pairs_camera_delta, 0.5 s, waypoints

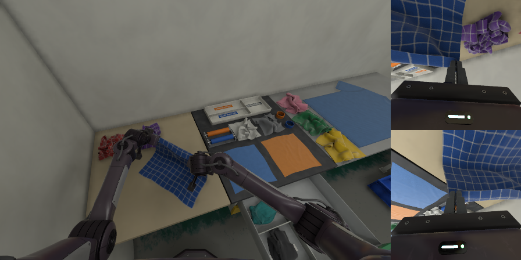R 32 167 754, 8 24 97, -94 -29 15, 2. L -219 37 871, 12 2 99, -95 -30 12, 2. Base. Head 0 49. Camera 1641, 0 -66 -75

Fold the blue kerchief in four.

R: position x=+19 y=+0 z=+37 rotation rx=-2.2 ry=-0.2 rz=+0.3 grip=+1 | L: position x=+16 y=+0 z=+36 rotation rx=-0.6 ry=-0.4 rz=+0.3 grip=+1 | base forward=+0 left=+0 turn_left=+0.0
